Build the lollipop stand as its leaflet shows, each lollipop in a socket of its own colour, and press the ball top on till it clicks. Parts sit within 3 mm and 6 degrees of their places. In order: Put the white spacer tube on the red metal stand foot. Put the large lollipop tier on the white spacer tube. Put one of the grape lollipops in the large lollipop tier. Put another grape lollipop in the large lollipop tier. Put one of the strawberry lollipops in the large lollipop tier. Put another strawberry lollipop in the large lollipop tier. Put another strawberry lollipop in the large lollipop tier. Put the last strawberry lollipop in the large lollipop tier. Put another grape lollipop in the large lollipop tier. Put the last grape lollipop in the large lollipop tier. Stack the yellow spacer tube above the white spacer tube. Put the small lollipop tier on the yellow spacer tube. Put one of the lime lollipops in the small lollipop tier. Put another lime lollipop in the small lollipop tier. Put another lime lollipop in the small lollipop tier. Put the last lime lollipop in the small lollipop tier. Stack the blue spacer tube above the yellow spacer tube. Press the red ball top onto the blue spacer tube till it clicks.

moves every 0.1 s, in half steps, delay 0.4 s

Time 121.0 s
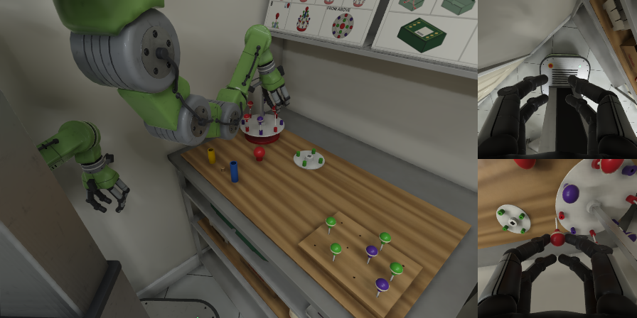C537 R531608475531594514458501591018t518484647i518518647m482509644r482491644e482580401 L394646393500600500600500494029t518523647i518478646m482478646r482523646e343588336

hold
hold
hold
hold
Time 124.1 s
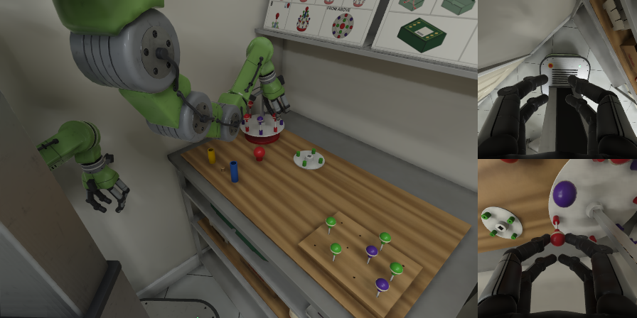C537 R532617477530594515457500590018t518484647i518518647m482509644r482491644e482582401 L394646393500600500600500494029t518523647i518478646m482478646r482522646e343588336

Ri500501500m500501500r500499500
R498494496t500498500i500501500m500502500r500498500
R500478496t500498500i500502500m500503500r500497500
R501462490498504498500t500497500i500503500m500504500r500496500
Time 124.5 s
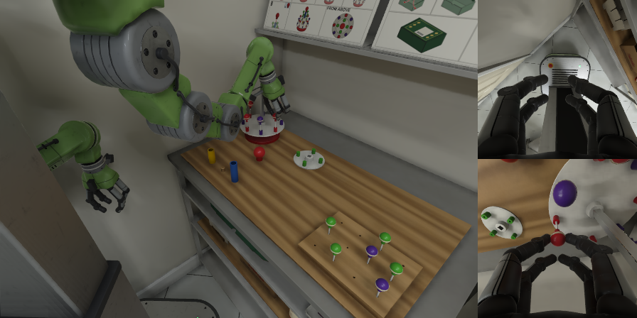C537 R532617477530594515457499590019t518484647i518519647m482509644r482491644e483582401 L394646393500600500600500494029t518523647i518478646m482478646r482523646e343588336

R507460463498510498500t500494499i500506499m500511501r500490501
R516472436500516498500i500504499m500511502r500489502
R523484412500520498500i500501499m500509502r500491502
R528494398500522498500t500499500m500505502
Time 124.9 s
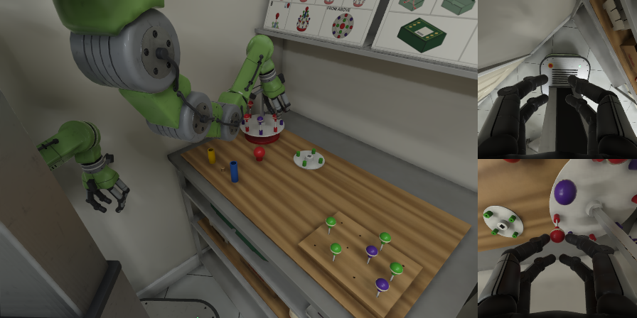C537 R532615477530594515458500591024t518481647i518521647m482511644r482489644e483581401 L394646393500600500600500494029t518523647i518478646m482478646r482523646e343588336

R527502394498524498500i500499500m500503501r500497501
R527504394498524498500
R527506394498524496500
R527510396498524496500
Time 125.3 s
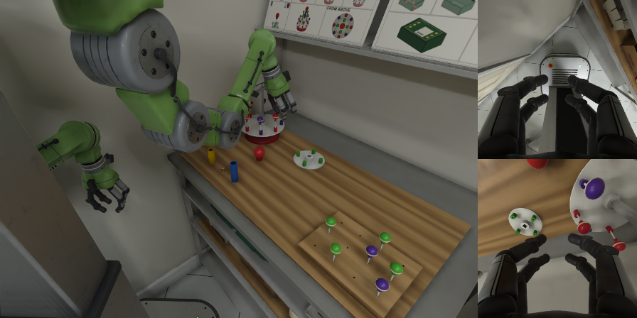C537 R536609462533594511469500595033t518476646i518524646m482521646r482478646e483584396 L394646393500600500600500494029t518523647i518478646m482478646r482523646e343588336

R527510396498524498500
R527508394498524498500
R527510394498524498500
R527510394498526496500
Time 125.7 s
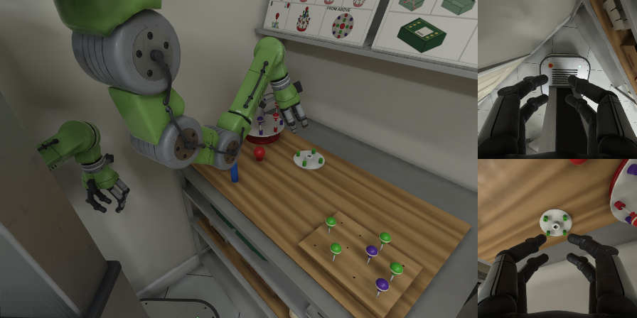C537 R542610440537593505485501599032t518476647i518524646m482523647r482476647e481590384 L394646393500600500600500494029t518523647i518478646m482478646r482522646e343588336

R529510392498526496500
R527508394498524496500
R527508394498524496500
R525510394498524498500
